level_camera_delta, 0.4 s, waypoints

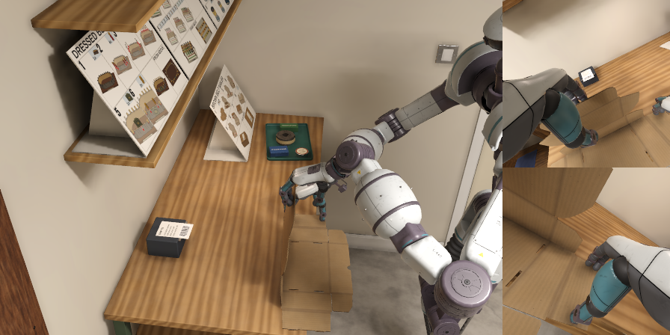R 195 1287 1548, -2 100 -5, -99 -2 12, 100, tips 21 -3 153, 30 118 155, 6 117 153. L 156 1038 1326, -8 99 15, 99 9 -12, 60, tips 21 -18 153, 30 -98 155, 6 -99 154. Base. Camera 2149, 0 57 82, 100 0 0

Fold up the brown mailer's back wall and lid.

R500506502500500500501t500500501i500500500m499502501 L580530490521503506501t500501500i501501500m500500500 B500500500
